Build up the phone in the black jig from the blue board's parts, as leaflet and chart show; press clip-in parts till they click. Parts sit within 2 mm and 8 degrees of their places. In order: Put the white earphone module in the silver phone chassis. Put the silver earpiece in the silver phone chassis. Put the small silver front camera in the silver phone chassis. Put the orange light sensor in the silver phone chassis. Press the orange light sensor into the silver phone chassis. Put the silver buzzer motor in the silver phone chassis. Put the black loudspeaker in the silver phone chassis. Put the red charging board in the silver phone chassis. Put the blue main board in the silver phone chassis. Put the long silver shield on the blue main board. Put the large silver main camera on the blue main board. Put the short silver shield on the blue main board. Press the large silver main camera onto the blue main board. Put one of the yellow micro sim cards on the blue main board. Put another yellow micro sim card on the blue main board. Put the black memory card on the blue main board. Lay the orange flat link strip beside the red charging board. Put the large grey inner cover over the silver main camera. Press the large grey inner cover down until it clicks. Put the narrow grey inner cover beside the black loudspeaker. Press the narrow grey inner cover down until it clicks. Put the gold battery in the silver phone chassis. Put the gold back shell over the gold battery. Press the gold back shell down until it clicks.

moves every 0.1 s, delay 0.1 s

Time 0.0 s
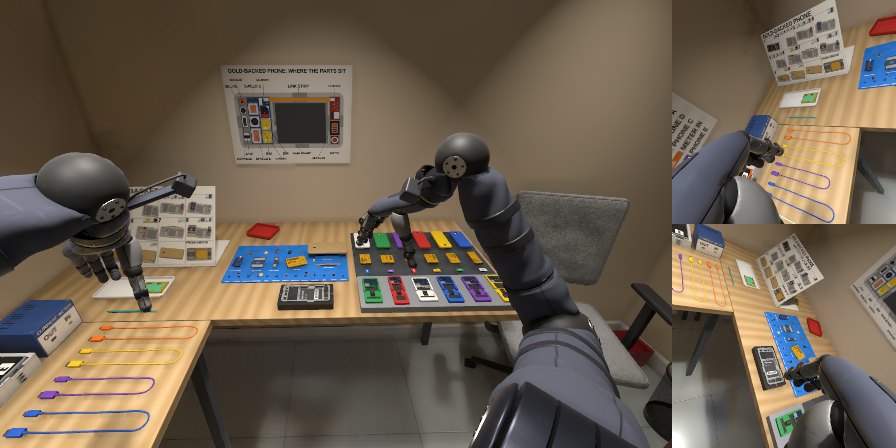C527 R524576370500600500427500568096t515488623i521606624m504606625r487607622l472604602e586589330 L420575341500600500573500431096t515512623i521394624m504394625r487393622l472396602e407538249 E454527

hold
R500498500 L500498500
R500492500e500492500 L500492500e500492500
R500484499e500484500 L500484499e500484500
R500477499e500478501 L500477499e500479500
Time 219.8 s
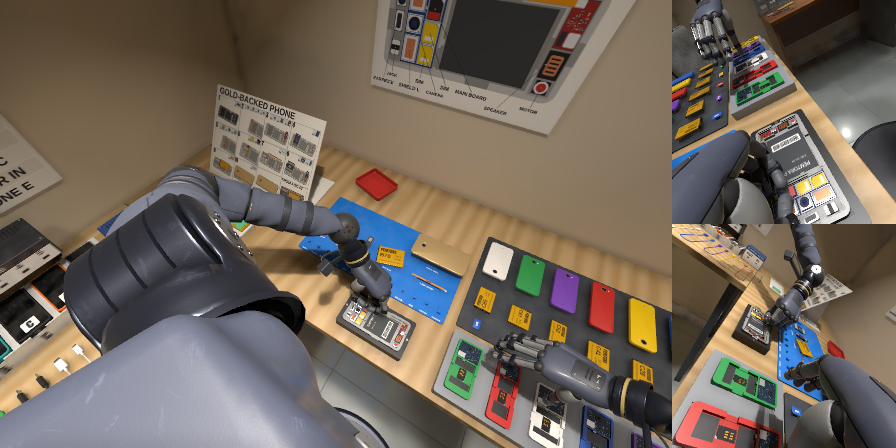C551 R591656282481597518430474566096t515488623i521606624m504606625r487607622l472604602e589617188 L520673323489597478414502551000t518466606i519444608m507457571r490460563l479461557e436591341 E551551

hold
L500500500
hold
hold
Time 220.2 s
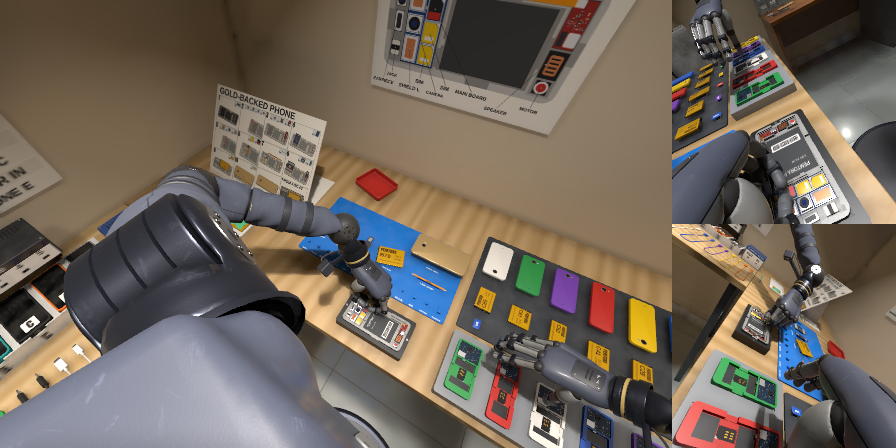C551 R591656282481597518430474566096t515488623i521606624m504606625r487607622l472604602e590617188 L520674323489597478414502551000t518466606i519444608m507457571r490460563l479461557e436591341 E551551

hold
Lt500501500i500501500
Lt500502500i500498500
Lt500503500i500497500
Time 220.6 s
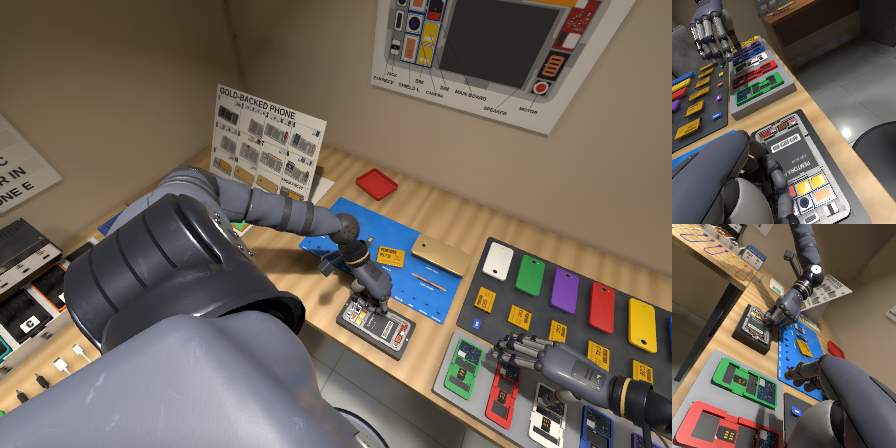C551 R591656282481597518430474566096t515488623i521606624m504606625r487607622l472604602e590617188 L520673323489597478414502551001t518466606i519444608m507457571r490460563l479461557e436591341 E551551

Lt500501500
hold
L500499500t500499500
L500498500i499499500
L500495500i499497500m500500501r500500501l500500501
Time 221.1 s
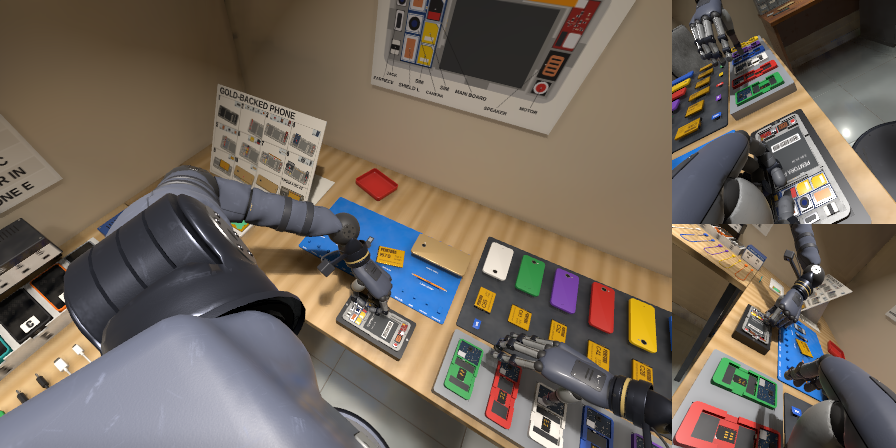C551 R591656282481597518430474566096t515488623i521606624m504606625r487607622l472604602e590617188 L520673323489597478414502551003t518468606i519441608m507457571r490460563l479461557e436591341 E551551

L500492500m500500502r500500502
L500492500i500499500l500500502
Lm500500502r500500502
hold
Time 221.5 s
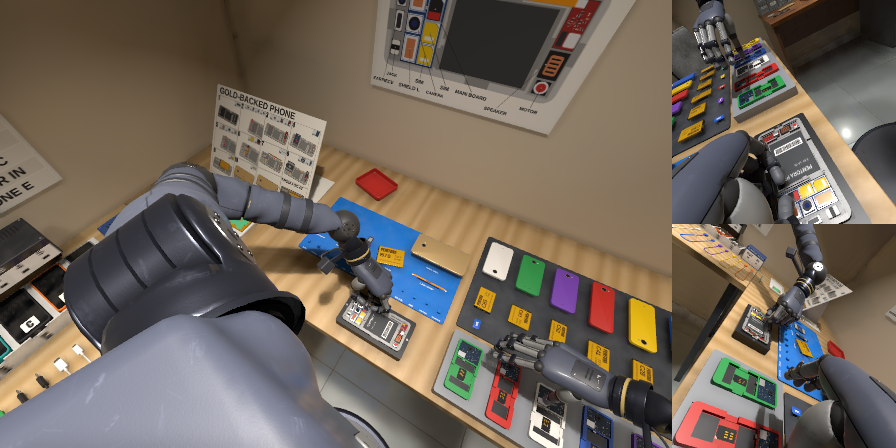C551 R591656282481597518430474566096t515488623i521606624m504606625r487607622l472604602e589617188 L520671323489597479414502551004t518468606i518439608m507457573r490460565l478461558e436590342 E551551

hold
L502494501500499500500
L504488502500498500500
L506488504501492499500
